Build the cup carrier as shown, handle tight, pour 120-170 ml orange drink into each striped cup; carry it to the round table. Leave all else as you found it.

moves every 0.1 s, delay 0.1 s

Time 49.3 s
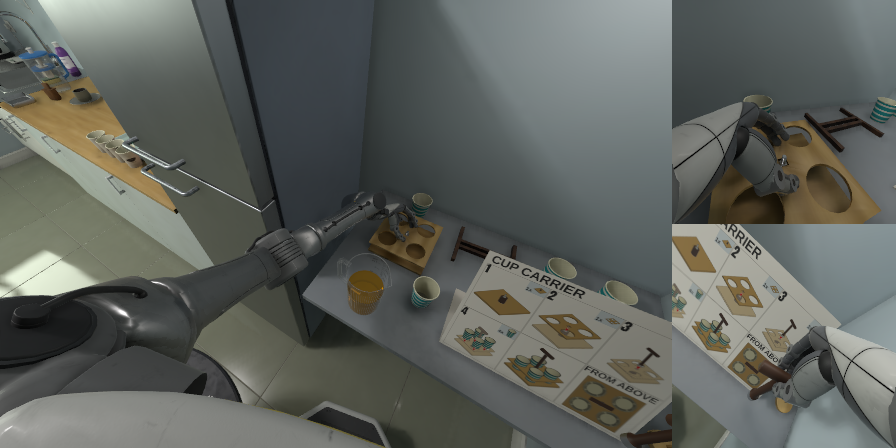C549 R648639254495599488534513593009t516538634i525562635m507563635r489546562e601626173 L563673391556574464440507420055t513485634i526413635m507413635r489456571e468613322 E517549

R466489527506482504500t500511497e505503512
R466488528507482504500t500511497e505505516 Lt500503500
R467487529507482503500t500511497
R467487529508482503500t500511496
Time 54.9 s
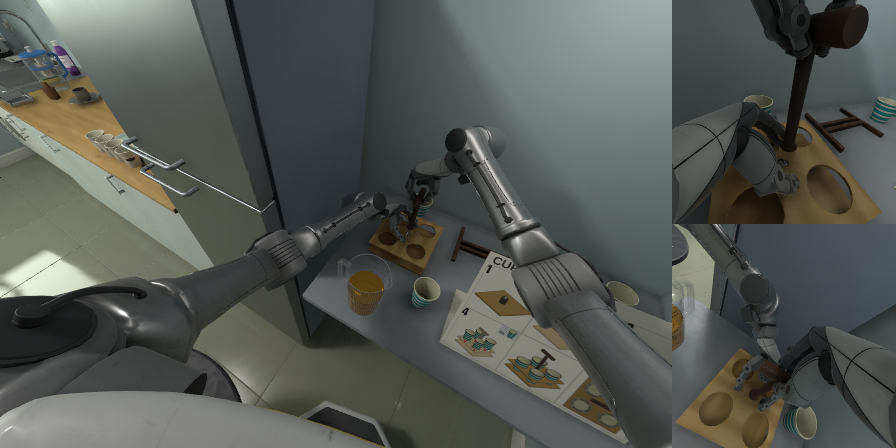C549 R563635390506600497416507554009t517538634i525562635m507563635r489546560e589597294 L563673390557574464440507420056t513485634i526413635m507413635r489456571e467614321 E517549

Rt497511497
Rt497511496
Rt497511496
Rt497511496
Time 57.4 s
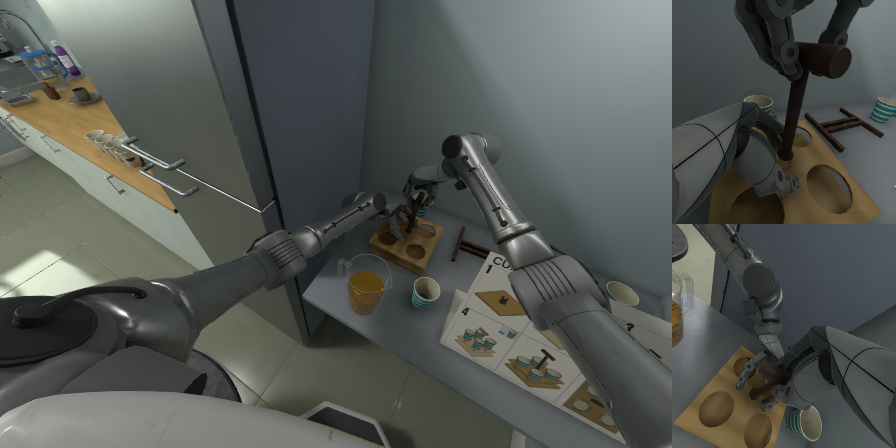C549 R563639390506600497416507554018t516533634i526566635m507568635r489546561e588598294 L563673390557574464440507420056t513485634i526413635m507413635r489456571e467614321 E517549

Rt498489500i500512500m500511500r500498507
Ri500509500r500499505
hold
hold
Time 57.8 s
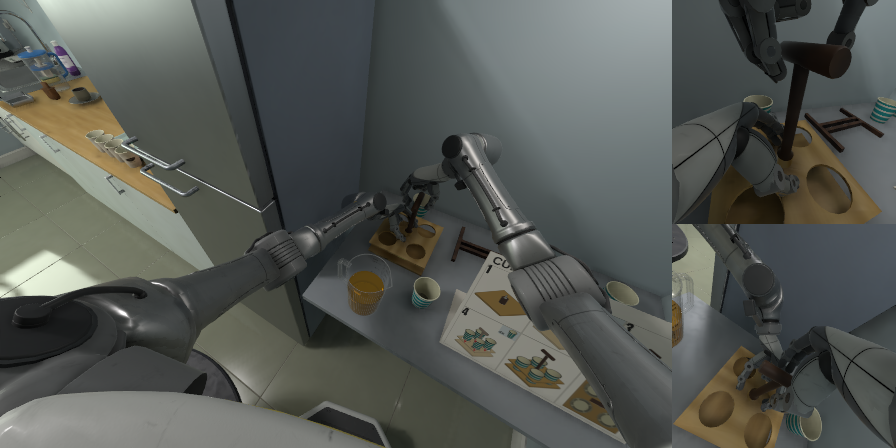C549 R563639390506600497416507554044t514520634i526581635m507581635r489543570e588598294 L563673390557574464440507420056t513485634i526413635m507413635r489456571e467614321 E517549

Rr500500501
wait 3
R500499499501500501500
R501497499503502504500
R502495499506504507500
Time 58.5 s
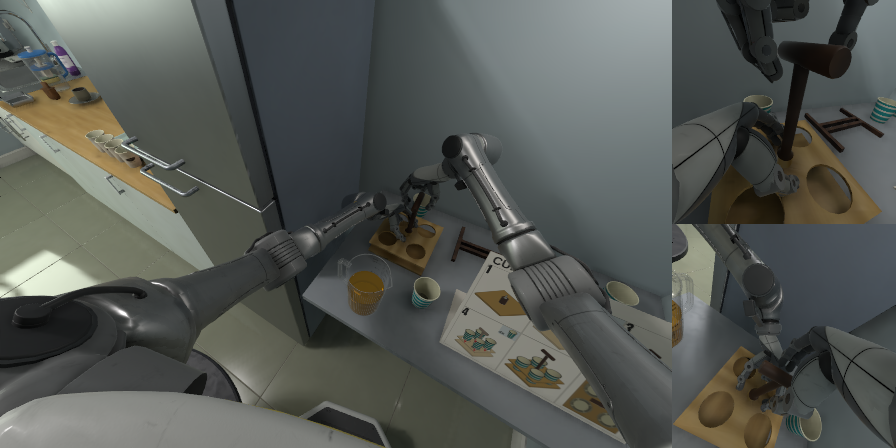C549 R563639390505600498416505554048t513519634i526583635m507583635r489543571e589599293 L563673390557574464440507420056t513485634i526413635m507413635r489456571e468614321 E517549

R503495498508506510500
R503494498509507512500 Lm500501501
R503494498509507512500
R503494498510507512500
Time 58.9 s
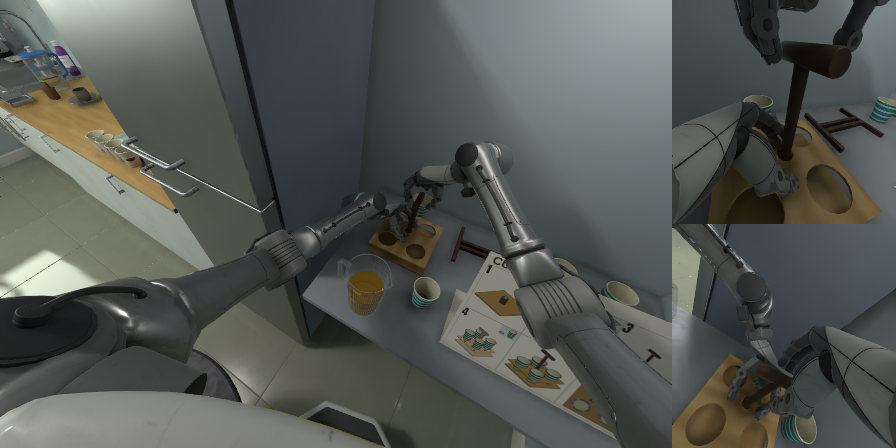C549 R563637390492599508421489560048t513519634i526583635m507583635r489543571e592606287 L563673390557574464440507420056t513485634i526413635m507413635r489456571e467614321 E517549

R502495498510507512500
R502495498509507512500
R502495498508506511500
R502497498507504508500
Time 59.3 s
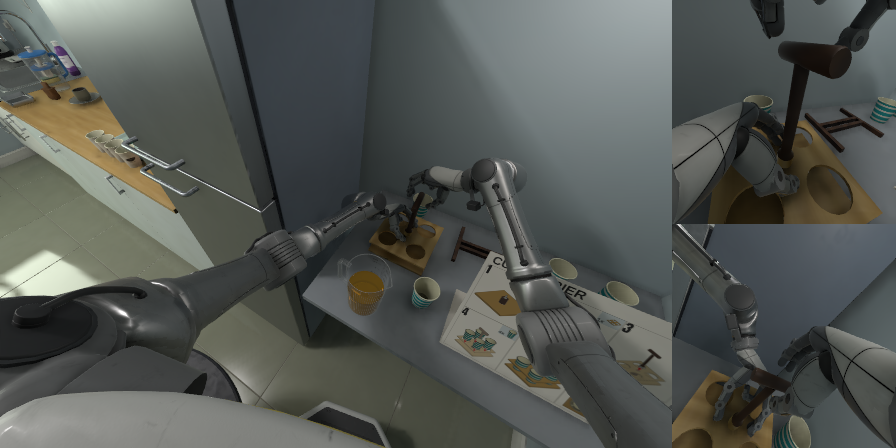C549 R564634390477594524432467565048t513519634i526583635m507583635r489543571e592614279 L563673390557574464440507420056t513485634i526413635m507413636r489456571e467614321 E517549

R497499495504502505500
R492499492
R486499491 Lm499500499
R482500493
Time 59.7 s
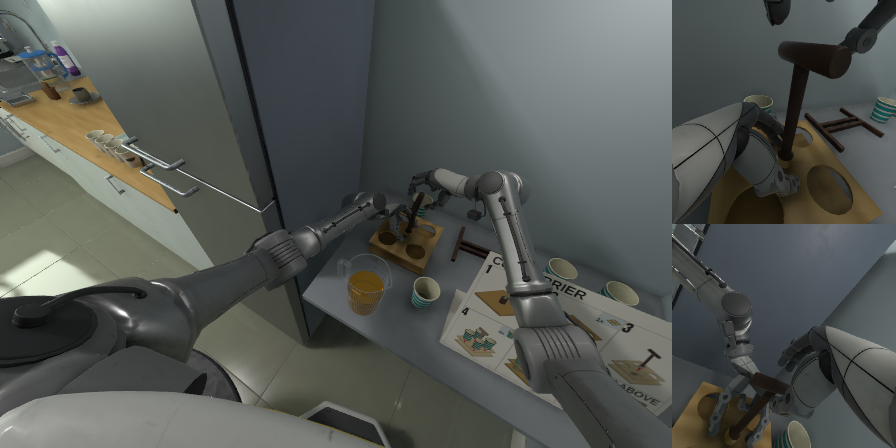C549 R563633388471590531437457565048t513519634i526583635m507583635r489543571e591619274 L563673390557574464440507420056t513485634i526413635m507413636r489456571e467613321 E517549

R479501499 Lt500501500
R477500505e492498507
R479500512e497491513
R484499518t500503500e497487517 Lm499501501
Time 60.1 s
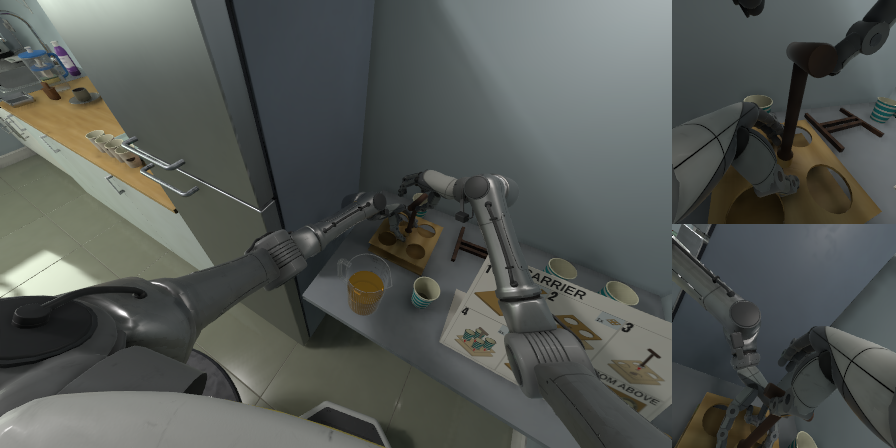C549 R555633388471591531437458565050t513517634i526583635m507583635r489543571e588621274 L563673390556574464440507420056t513485634i526413635m507413635r489456571e467613321 E517549

R493499522
R501499523t501504500
R510499521t501504500
R517500516 L499505497t500501501
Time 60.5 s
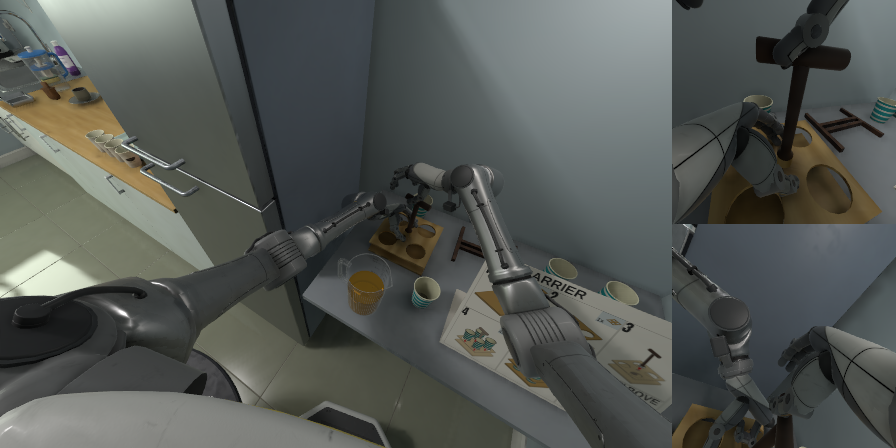C549 R551633397470591530437458565048t513518634i526583635m507583635r489543571e587615281 L563673390557574464440507420056t513485634i526413635m507413635r489456571e468614321 E517549

R523500508
R526500500 L499504497
R524500492t499496500
R520501484t499494500
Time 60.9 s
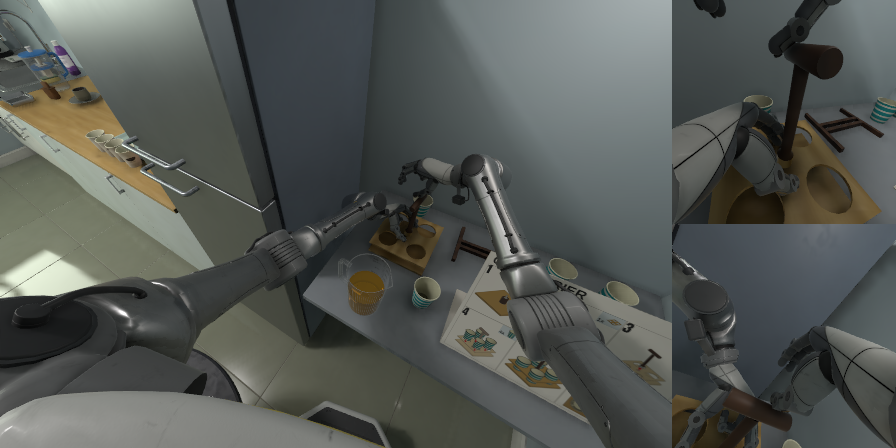C549 R560633401471591531437458565042t514525634i526583635m507583635r489543571e590610285 L563673390557574464440507420055t513485634i526413635m507413635r489456571e468613321 E517549

R513501478t499493500
R505502475t499492500 Lt500501500
R495501475t499492500
R487501478
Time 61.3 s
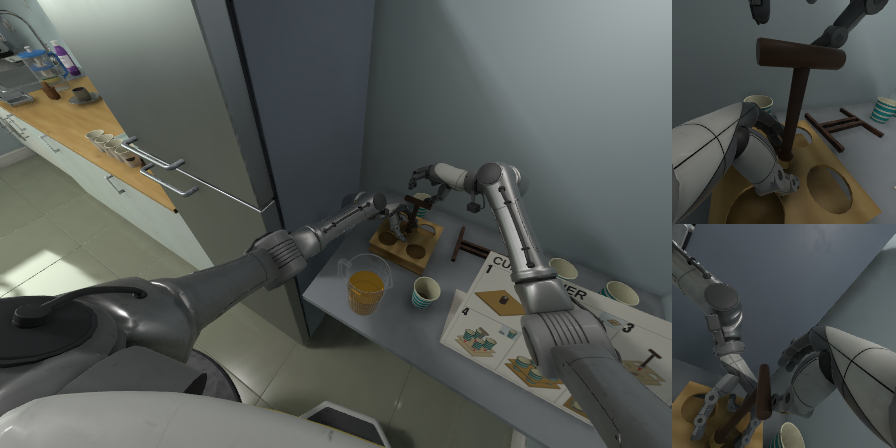C549 R565633393471590531437457565046t514521634i526583635m507583635r489543571e594615278 L563673390557574464440507420056t513485634i526413635m507413635r489456571e467614321 E517549

R480500485
R476500493
R476500502t500501501 Lt500501500
R477500510t500503501 Lm500501500
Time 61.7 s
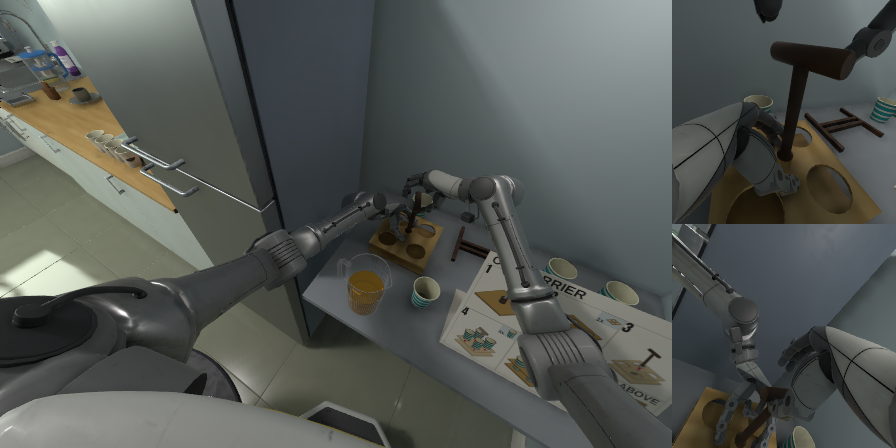C549 R558633387471591531437458565053t513514634i526583635m507583635r489543571e592620273 L563673390556574464440507420055t513485634i526413635m507413635r489456571e467614321 E517549

R483500517t501505501
R490500521t501507500
R500499523t501507500
R507499522t501507499
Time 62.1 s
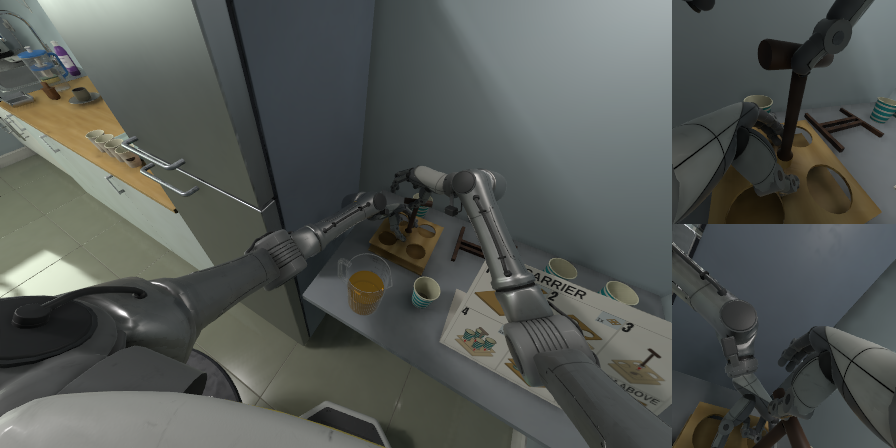C549 R551634393471591530437458565052t513514635i526583635m507583635r489543571e588617279 L563673390557574464440507420055t513485634i526413635m507413635r489456571e468614321 E517549

R515499517t501506499
R521499511
R525500502t500499500 Lt500501499
R525500494t499496500
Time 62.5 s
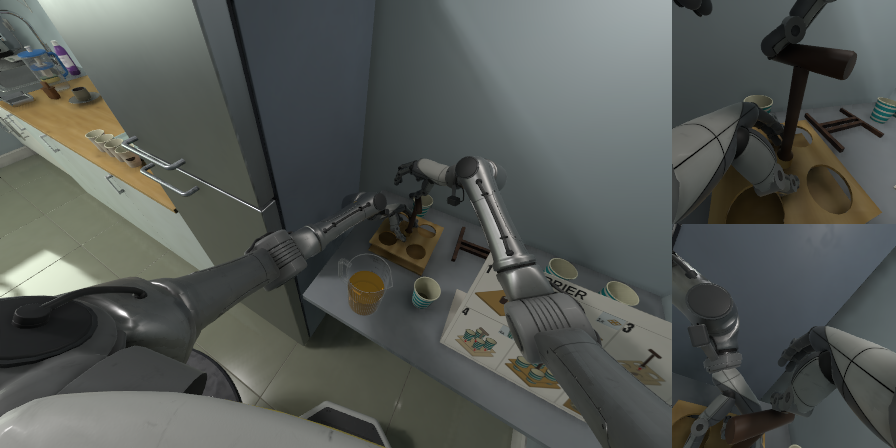C549 R558633401470591530437458565041t514525633i526583635m507583635r489543571e590610285 L563673390557574464441507420055t513485634i526413635m507413635r489456571e468614321 E517549

R521501486t499494501
R515501480t499492501 Lt500501500m499502500
R507501475t498491501 Lt500501501
R499501474t498491501
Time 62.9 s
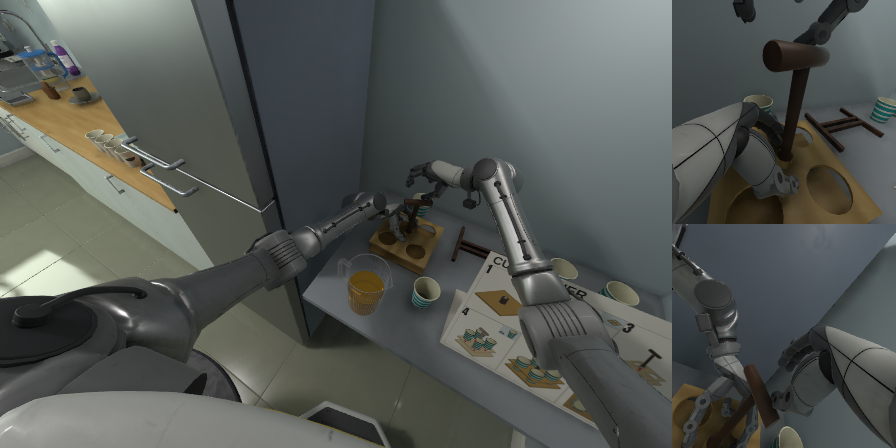C549 R565633395471591531437458565043t514523634i526583635m507583635r489543571e595614278 L563673390557574464440507420056t513486633i526413635m507413635r489456571e467614321 E517549

R489501477t499493500 Lt500500501
R482501483 Lm499501500
R477501491
R475500499t500501500
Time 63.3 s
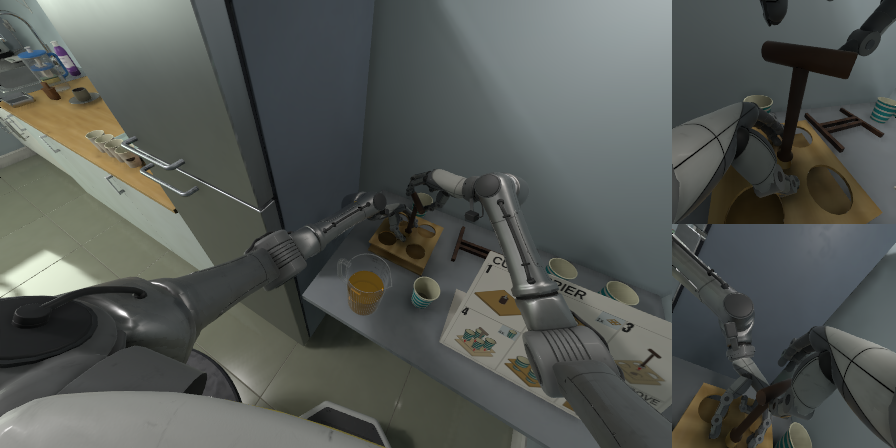C549 R561633388471591531437458565052t513515634i526583635m507583635r489543571e594619273 L563673390556574464440507420056t513485634i526413635m507413635r489456571e467614321 E517549

R476500507t500503500e483499510 Lm499501500
R481500514t501504500 Lt500500501
R488499520t501506500
R496499523t501507500
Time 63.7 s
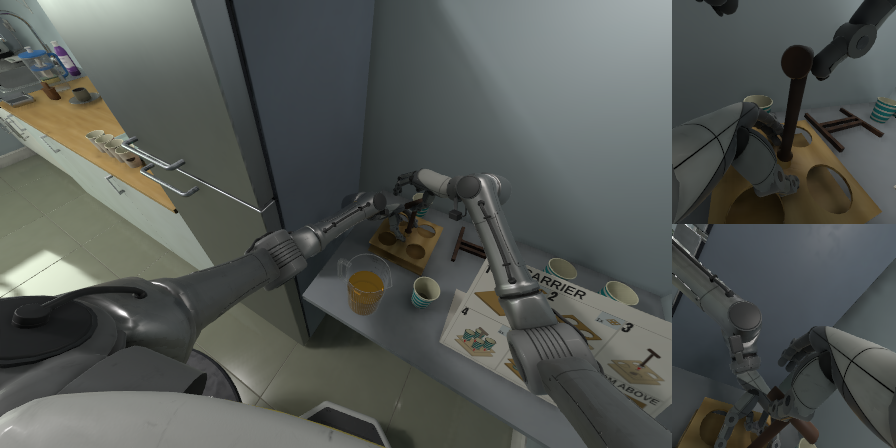C549 R552634390471591530437458565053t512513634i526583635m507583635r489543571e589619276 L563673390556574464440507420056t513485634i526413635m507413635r489456571e468613321 E517549

R505499523t501508500
R511499519
R510499511t501504500
Lt500500499
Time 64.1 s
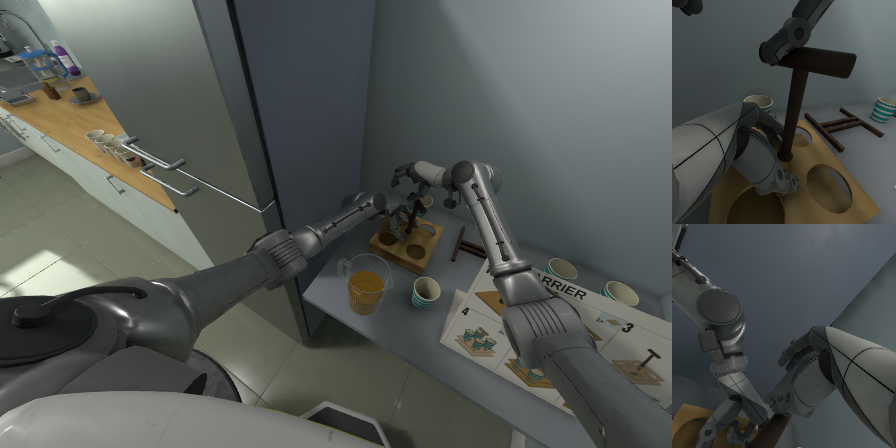C549 R553634399470591530437458565045t514522634i526583635m507583635r489543571e587612284 L563673390557574464440507420055t513485635i526413635m507413635r489456571e468613321 E517549

Rt500499500
Rt499497500
Rt499496500
R502500500t499495500
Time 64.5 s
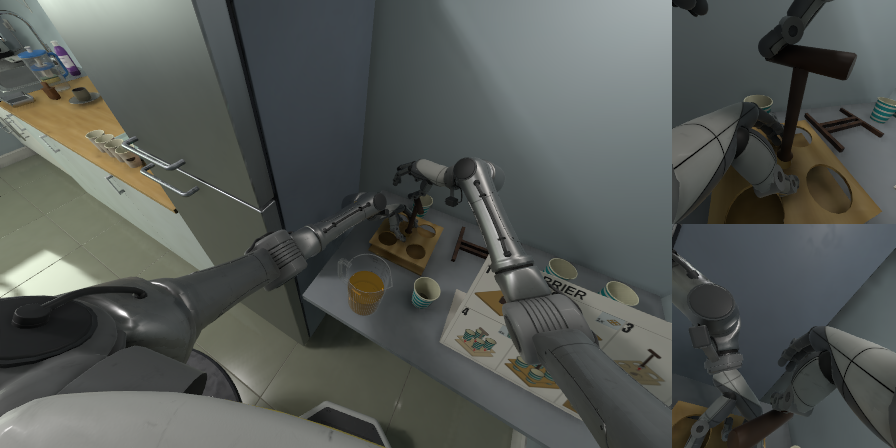C549 R554634400471591531437458565043t514524634i526583635m507583635r489543571e588612284 L563673390557574464440507420056t513485634i526413635m507413635r489456571e468613321 E517549

R510500501t499494500 Lm500502500
R520500502t499493500
R524500496t499492501 Lt500501501
R523501489t499492501
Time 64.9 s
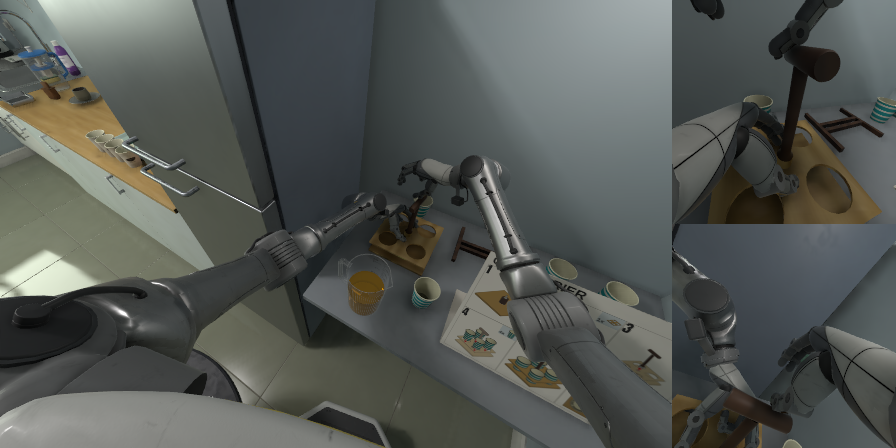C549 R560634400471591531437458565044t514522634i526583635m507583635r489543571e591610284 L563674390557574464440507420055t513485634i526413635m507413635r489456571e468614321 E517549

R518501482t499492501 Lm499502501
R510501477t499493500 Lm499502501
R500500475
R492500477
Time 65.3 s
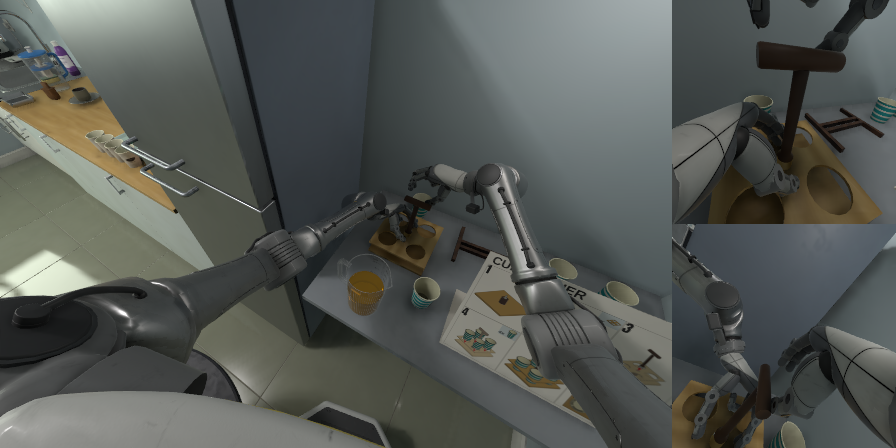C549 R565634392471590531437457565051t513515634i526583635m507583635r489543571e595615276 L563673390556574464440507420055t513485634i526413635m507414636r489456571e467613321 E517549

R484500482t500499500
R479500488t500501500
R475500497t500503500
R476500505t501504500 Lm499501499
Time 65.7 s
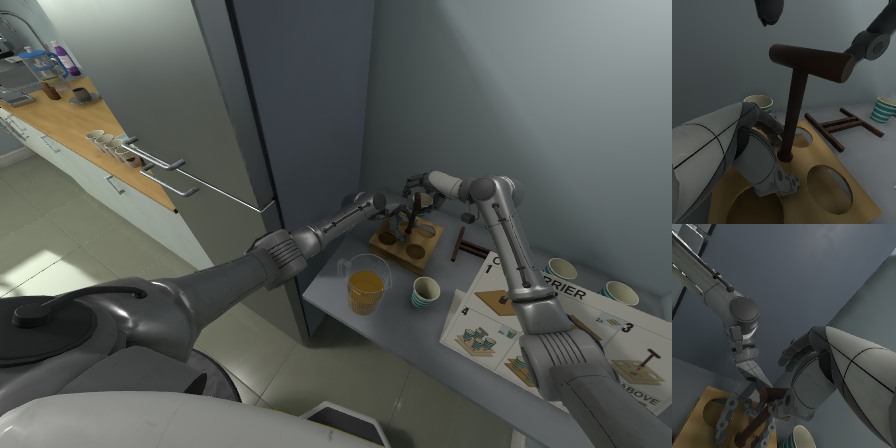C549 R558634387471591531437458565053t512513634i526583635m507583635r489543571e594620272 L563673390556574464440507420055t513485634i526413635m507414636r489456571e467613321 E517549

R479499513t501505500
R485499519t501506500
R493499523t501507500
R502500523t501508500
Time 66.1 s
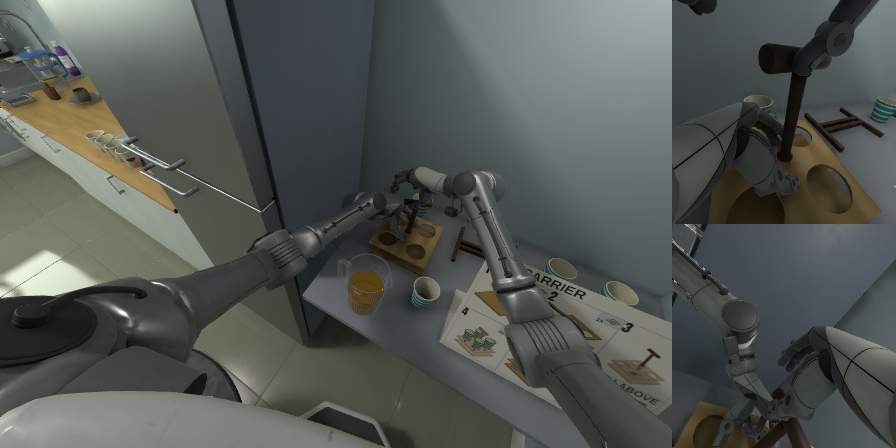C549 R551634393470591530437458565052t513515634i526583635m507583635r489543571e589618277 L563673390557574464440507420055t513485634i526413635m507413635r489456571e468613321 E517549

R511499520
R518499515t501504500
R523499507t500501500
R525500500t500498500
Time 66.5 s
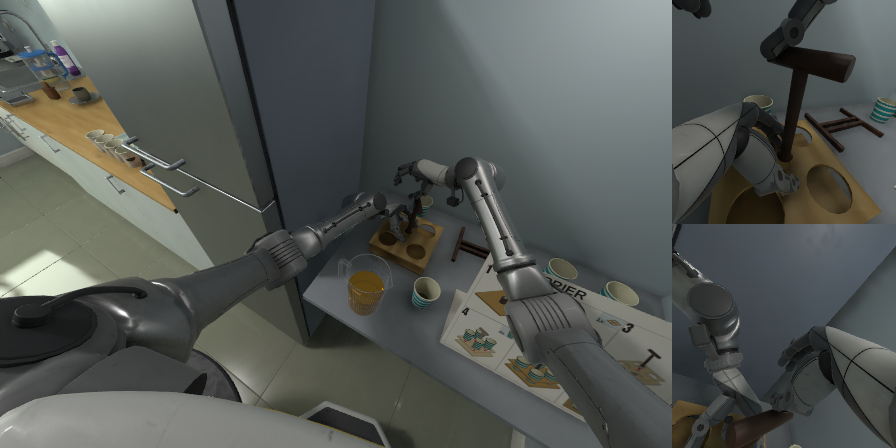C549 R556634401470591530437458565042t514525634i526583635m507583635r489543571e589611284 L563673390557574464440507420055t513485634i526413635m507413635r489456571e468613321 E517549

R523501491t499495500 Lt500500499
R520501483t499493500
R512501478t498491501 Lm499502501
R504501475t498490501
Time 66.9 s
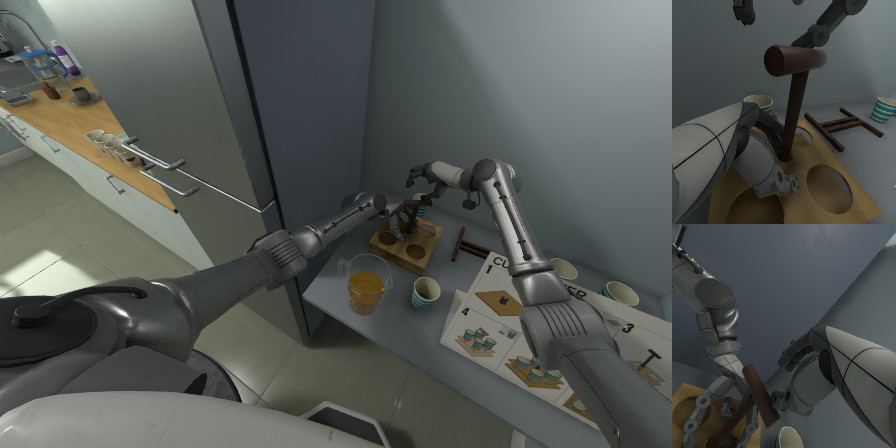C549 R565634397471591531437458565041t514525633i526583635m507583635r489543571e593611281 L563674390557574464440507420056t513485633i526413635m507413635r489456571e468614321 E517549

R494501475t498491501e500517482 Lt500500501
R487501478t499493500
R482501486 L498504497t500499501m499501500
R483500492t500499500
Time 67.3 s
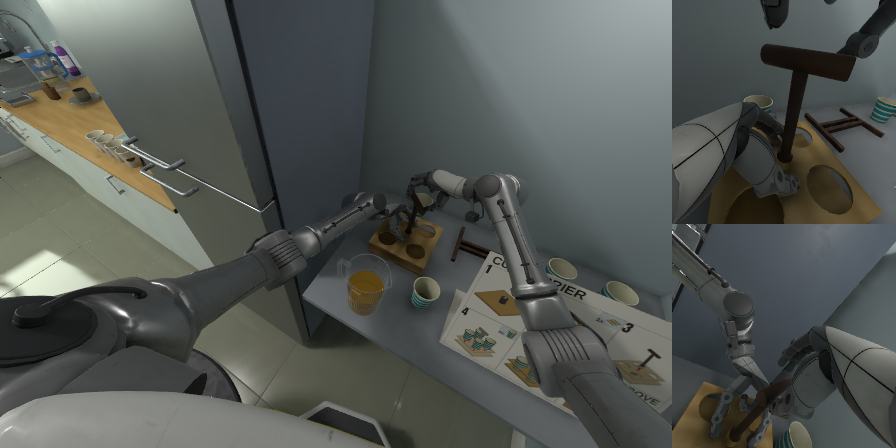C549 R562634388471591531437458565052t513514634i526583635m507583635r489543571e594618273 L563673390556574464440507420056t513485634i526413635m506414636r489456571e467614321 E517549

R489500497t500502500
Rt501504500
Rt501505500
Rt501506500
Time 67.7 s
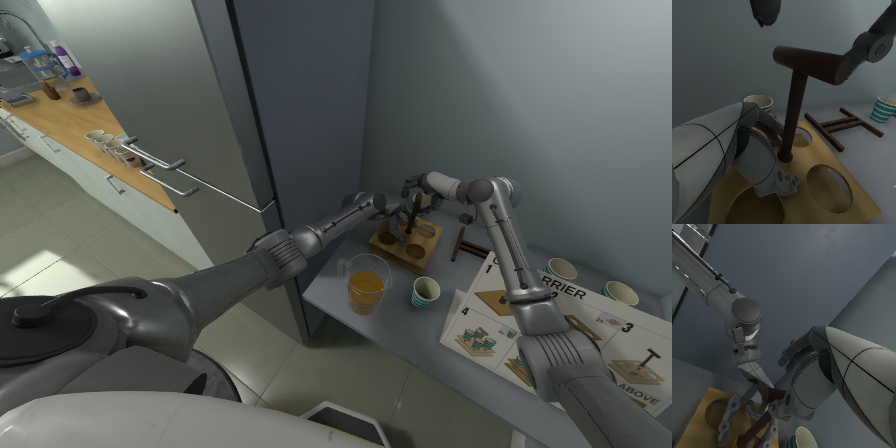C549 R558634387471591531437458565053t512513634i526583635m507583635r489543571e593620272 L563673390556574464440506420055t513485634i526413635m506413636r489456571e468613321 E517549

Rt501507499 L499504497m500501499
Rt501508499
Rt501508499
Rt501508500 L499506497
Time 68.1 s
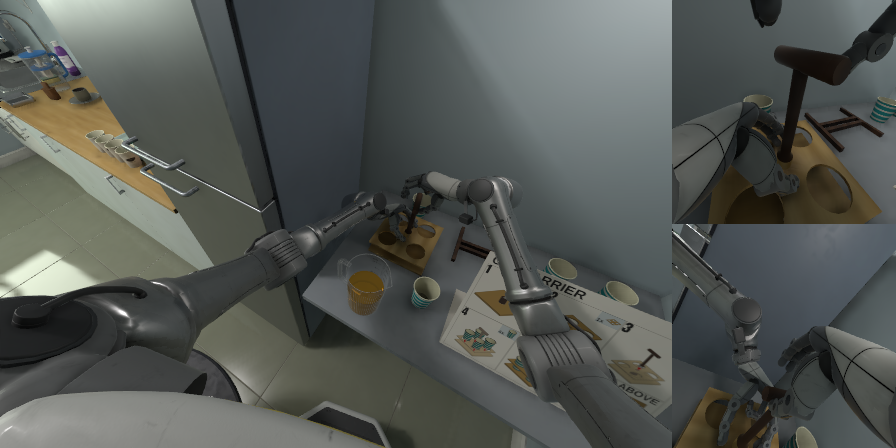C549 R558634387471591531437458565051t513516634i526583635m507583635r489543571e593620272 L563673390556574464440506420054t513484634i526413635m506414635r489456571e468613321 E517549

Rt501508500 L499509497m500499500
Rt501508500 L499512497
Rt501508499 L499514497m500499501
L499516497
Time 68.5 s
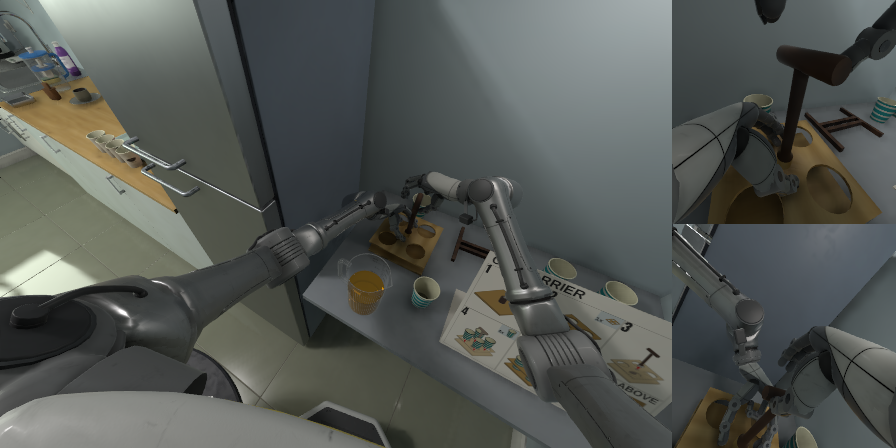C549 R559634387471591531437458565048t513518634i526583635m507583635r489543571e593620273 L563674391556574463440506420055t513485634i526413635m507414634r489456571e469612323 E517549

Rt501507499 Lm500498501
L498517496
hold
Lm499497502
Lm499496502
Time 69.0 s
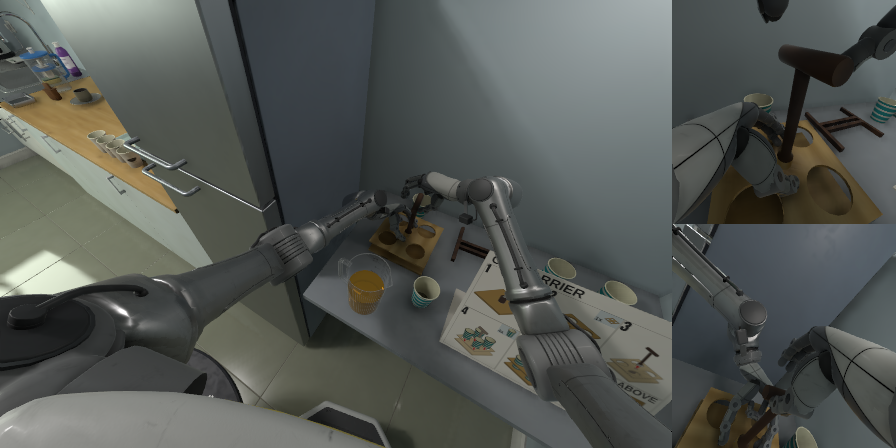C549 R559634388471591531437458565047t513519634i526583635m507583635r489543571e593620274 L564674392556574463441505420055t513485634i526413635m508415634r489456571e471611324 E517549

R499501502499501499500t501503500i500498500m500498500 Lt500499501
R501503504496503496500t500501500i500499500m500499500
R502505506491505493500t500505500i500498500m499498500r500500499 L498518496m499495502
R504507507488506491500t500508499i500498500m499497499r500501497
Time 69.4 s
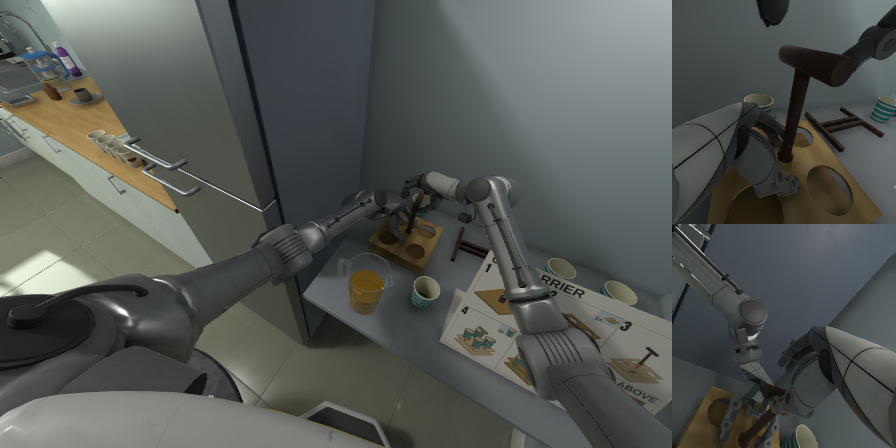C549 R559635388475593528437463569046t513520634i526581635m507581635r489543571e593619276 L564674392556574463441505420055t513485634i526413635m508415635r489456571e472611324 E517549

R505507508487507490500t500507499r500500497 L498517496m498495502
R505508509486508489500t500507499i500497500m500496499r500500497 Lm498494502
R505507508487508489500t500506499i500496499r500500497 Lt500499501
R504506507489510491500t500506499i500496499m500496499r500500497 Lt500498501
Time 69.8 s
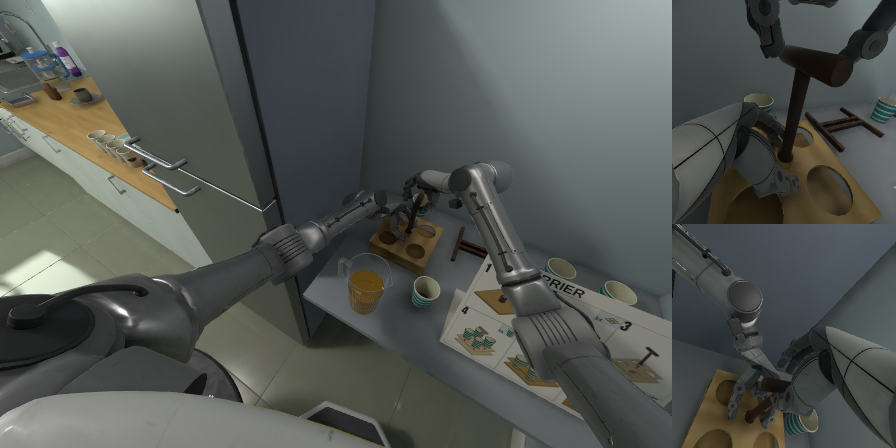C549 R562638390491599510442486580036t515526633i526579635m506578634r489543568e591612284 L564674392556574463441505420055t513485634i526413635m507415635r489456571e472611324 E517549

R503505506491512493500t499496501i500500501m500501501r500500504 Lm498493502
R502503504495515496500t499494501i500502501
R501501502498518498500t499493501 Lm498492502
R501502501500519499500t500498500e498506496 Lm497492502
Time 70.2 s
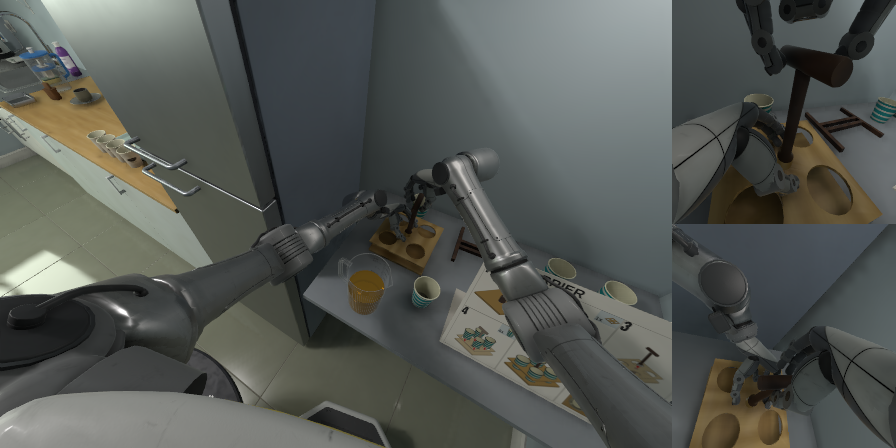C549 R563639391500600500455500589036t514525634i526578636m506577635r489543570e588611287 L564674392556574463441505420054t513485634i526413635m507415635r489456571e472611324 E517549

R501501502500519500500
R502502502500518500500t500501500e499503498 Lm497492502
R501502502500519500500e502501499
R501501501500519500500 Lm498491502
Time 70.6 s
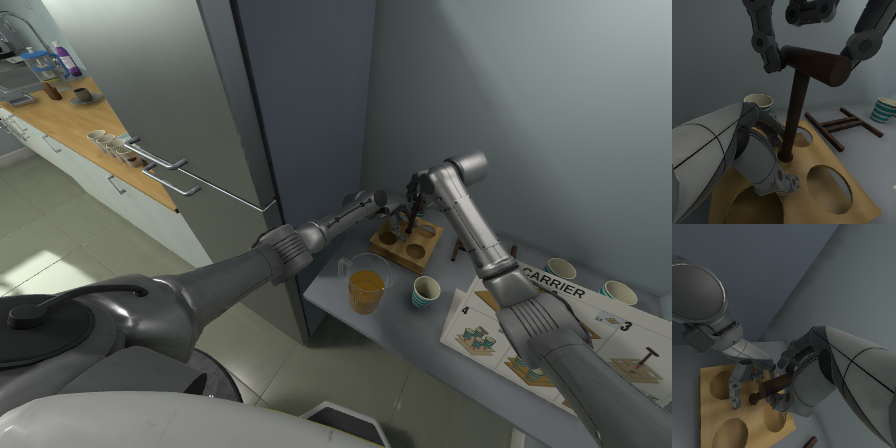C549 R563639391500600500485500599040t514523634i526578636m507580636r489543571e587613285 L564674392556574463440505420054t513484634i526413635m507414635r489456571e472611324 E517549

R502501501500519500500e498500501
R502501501500519500500m500497499e500497502 Lt500500501
R502501502500519500500
R502501502500519500500e497496505
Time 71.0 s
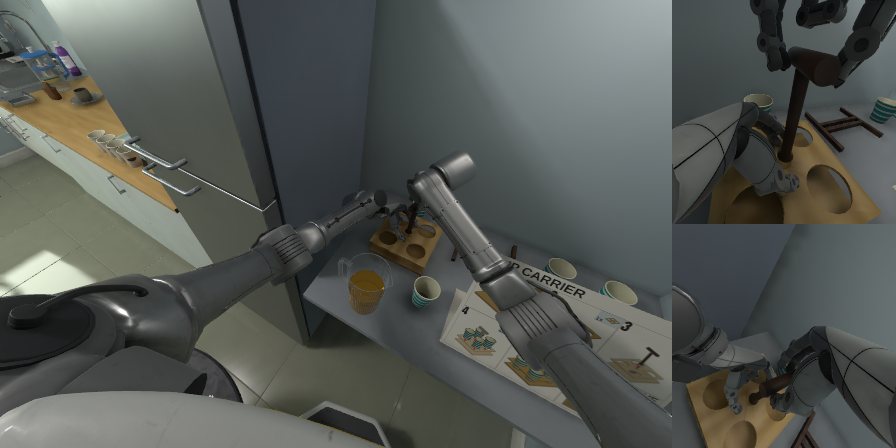C549 R563639391500600500509500600041t514523634i526578636m507581636r489543571e587613286 L564674392556574463440505420054t513484634i526413635m507414635r489456571e472611324 E517549

R501501501500519499500m499496499e500494507 Lt500501500
R502501501500519499500m499495499e501491508
R502501501499519500500t500501500
R502501501499519500500m498494498e489495508
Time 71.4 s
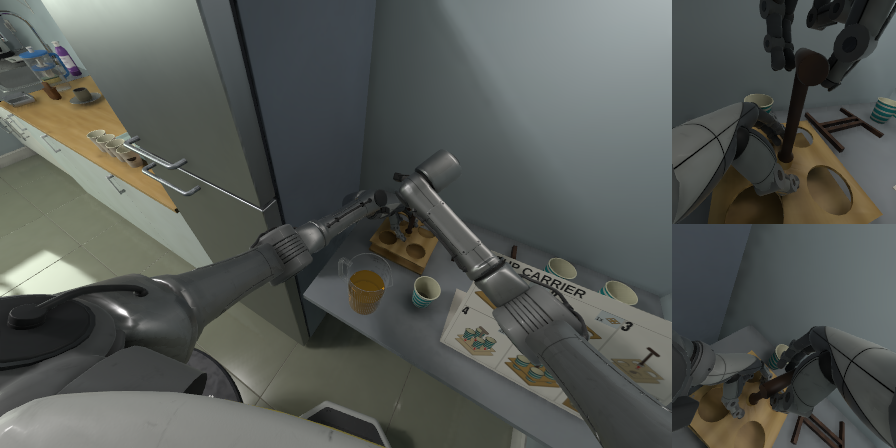C549 R563639391500600501537499593041t514523634i526578636m508581636r489543571e586610288 L564673392556574463440505420056t513485634i526413635m507413635r489456571e472611324 E517549

R502501500500519500500t500502500
R502501500500519500500m498493498
R502501500499520500500m498492498
R503501500499520499500
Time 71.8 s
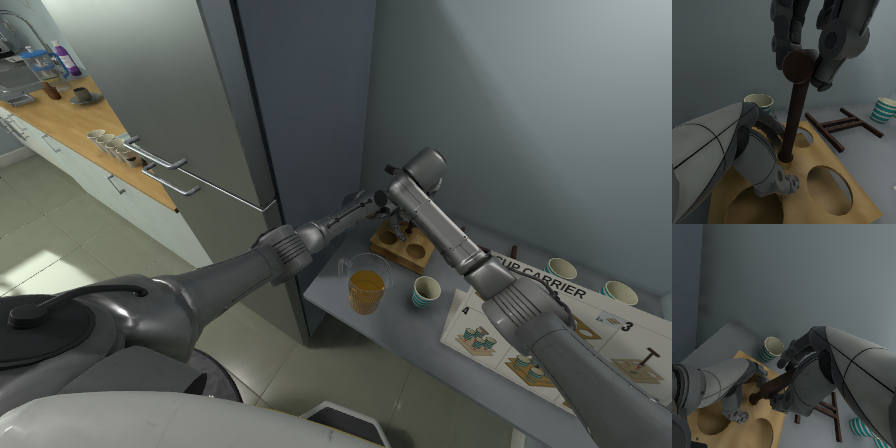C549 R563639392500600501560500580041t514522634i526578636m508581636r489543571e580609291 L564673391556574463441505420056t513485634i526413635m507413635r489456571e471611324 E517549

R503501500499520499500t500503500m498491497
R503501499499520500500m497490497
R503501499500520500500m497489497 Lm497493501
R503501498499521499500
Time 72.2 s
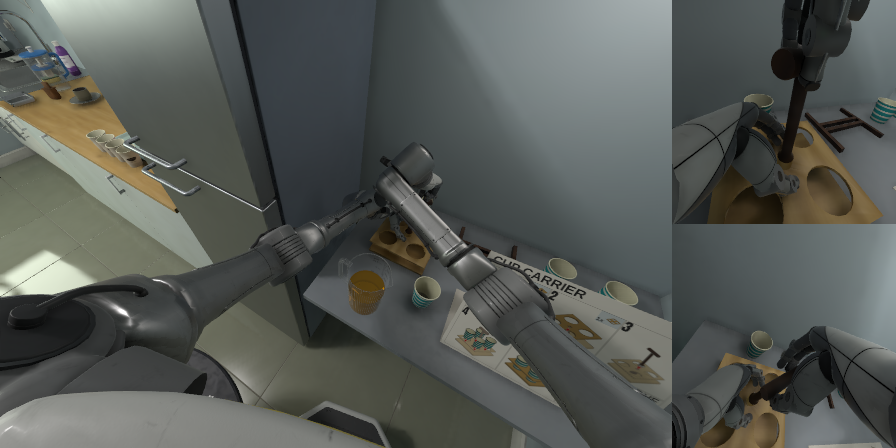C549 R563639392500600500580500560042t514522635i526578636m508582636r489543571e572607294 L564673391556574463440505420056t513485634i526413635m507413635r489456571e472611323 E517549

R502501498499521499500t501505499m496488496 Lt500499500
R502501498499521500500 L498516496
R502501498499521500500t501506499m496487496e485482513 Lm497494502
R502501497499522500500t501507499m496486496e489477515
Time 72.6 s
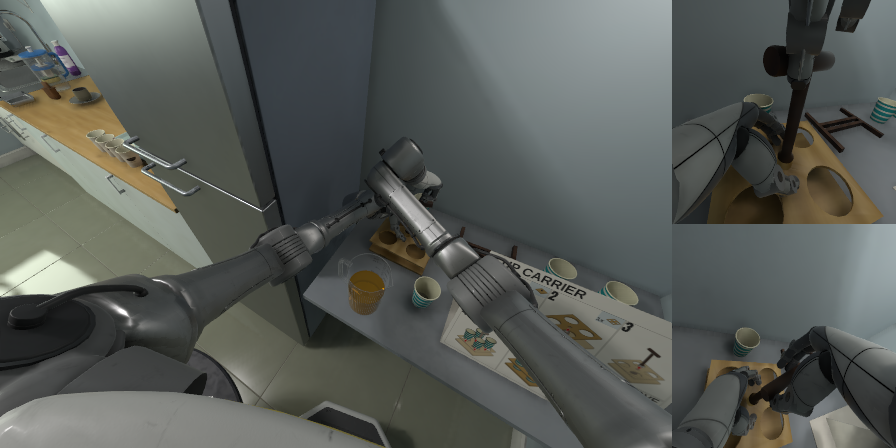C549 R563639392500600501593500537043t514521635i526578636m509581636r489543571e565603298 L564673391556574463440505420057t513486634i526413635m507412635r489456571e471611323 E517549

R502501497499522500500m496485495e489475515 Lt500498501m497495502
R502501497499522500500t501508499e487474516
R501501497499523500500m495484495e483471516 L498516495t500497501
R501500497499524500500t501507499i500498500m496492498e478468516
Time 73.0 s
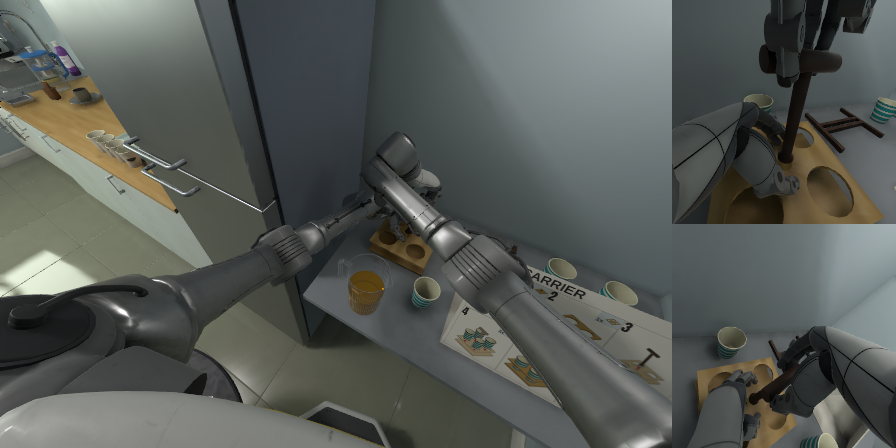C549 R563640392500600501600500507044t513520634i526578636m510582636r489543571e560592305 L564674391556574463440505420057t513486634i526413635m507413635r489456571e471611323 E517549

R501500497499523500500t501511498i500496499m497493498r500500498 Lt500497501
R500500497499520500500t501516497i499494499m496491497r500500497e465466513 Lt500497501
R498502497498516500500t502517497i499495499m496490497r500500497e464463511 Lt500497501
R502499497499513500500t501515497r500500497 Lm498497501
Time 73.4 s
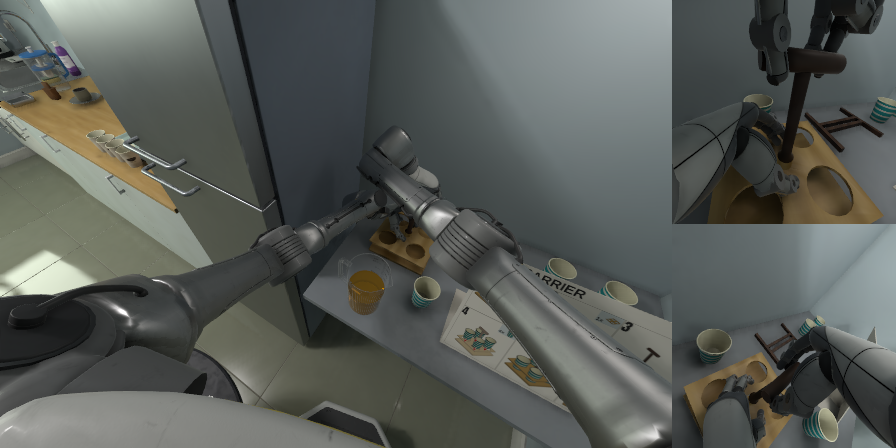C549 R563640392500600501599500485043t514520634i525575635m512584636r489543570e554583309 L564674391556574463440505420056t513485634i526413635m507411636r489456571e471611324 E517549

R504497497500510500500t501514498r500500497
Rt501514498r500500497
Rt501514498r500501497 L500517495m497501501
R503497495t501515498r500501497 Lt500501500
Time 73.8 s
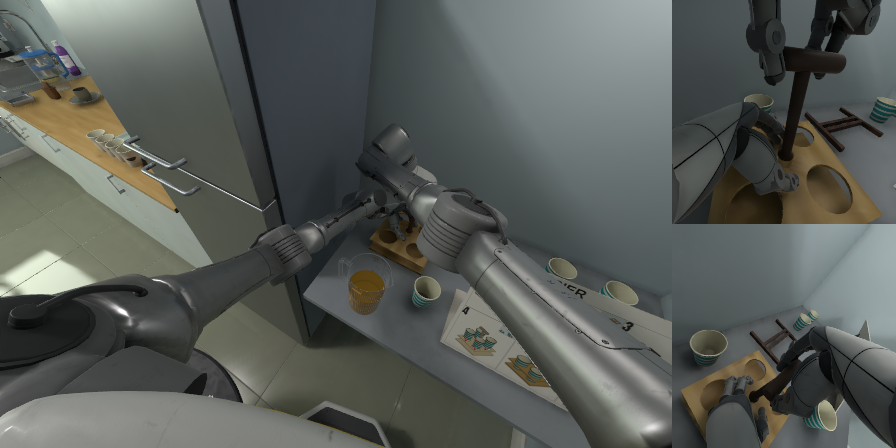C549 R563640393500600500598500479042t514521634i525572634m513587636r489543566e547577310 L564673391556574463440506420055t513483634i526413635m507409636r489456571e471611324 E517549

Rt501515498r500501497 Lm497502500
R501499495499503500500t501512498i500502500m495488497r500500499e507501500 Lt499505500i500497500m497499500
R502497496499498500500t499498501i501515502m495499499r500499503e528512497 Lt498510500i500493500m497495500
R505496496500493501500t496479501i501526502m496514500r500499506e539519497 Lt498515500i500490500m497491500
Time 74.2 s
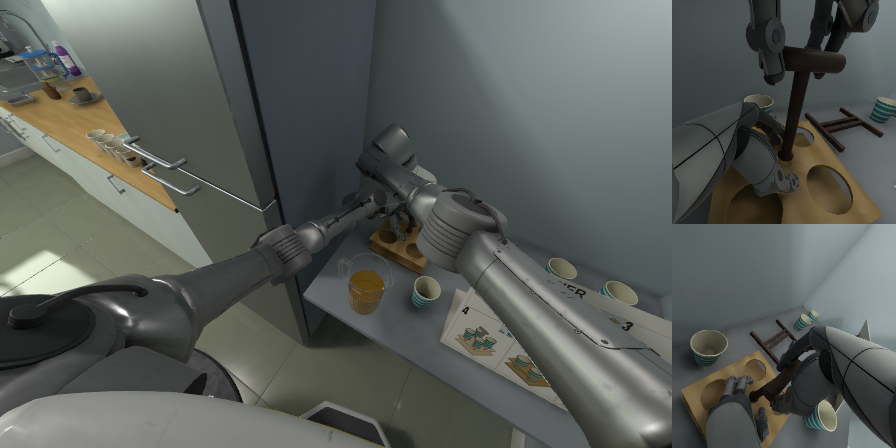C549 R563640393500600500598500480041t514522634i525572634m513587637r489545563e549577310 L564674392556574463440506420056t513483634i526413635m507410636r489456571e472611324 E517549

R505495496499489501500t495472500i501530501m497521499r500499506e534516494 Lt497520500i500489500m497485500
R502495497499486500500t496474498i500521499m498523498r500500506e527511494 L498517494502500500500t496525499i500489500m497478500
R501498498499484500500t498488498i500513499m497513499 Lt495531497i500489500m497476499
R502499500499483500500m497503499 L494511496t495535495i500492500m498480498
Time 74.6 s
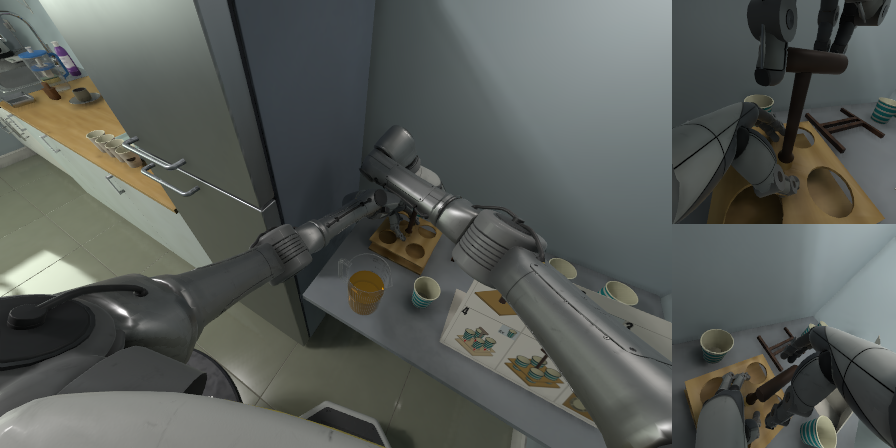C549 R564638391500600500600500498093t510496635i526603636m509606636r489543569e565585308 L564673392556574463440505420071t513486634i526400635m505399635r489456571e471611324 E517549

R502497500499482501500t500501500 L485497500t495537493m501495499
R500494499500482501500m500498500 L476481503503498499500t495535491m503506501
R498490498500482500500 L474462504505495498500t498515494m503510501
R497488496500483500500 L475460497506492499500t501492503
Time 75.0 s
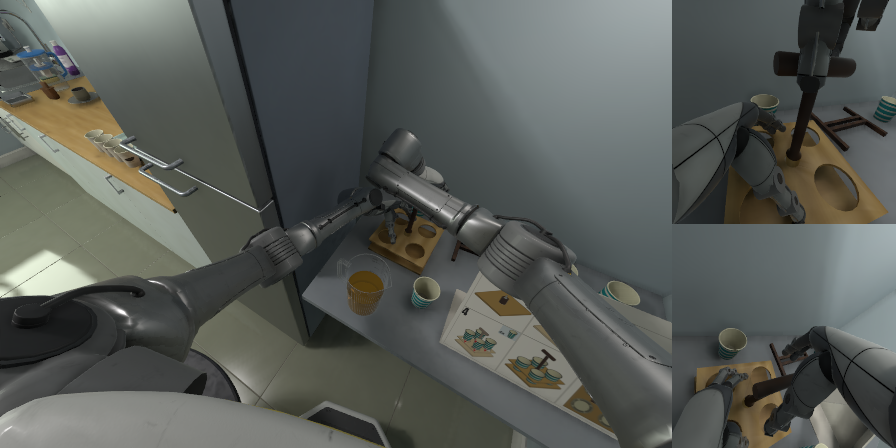C550 R564637390500600499597500524100t509493634i526609636m506609635r489544572e576588302 L558670392556575464441505419104t507520629i526392635m505384634r489456571e462614321 E517549

R499488496500483501500 L481472486507488500500t502485505
R501489497500482501500e521495496 L487482479507485500500t502484505
R502490499500482501500e520493496 L490486477508483500500t501491503
R502491499500483500500e518494496 L490486477508482501500e499529457
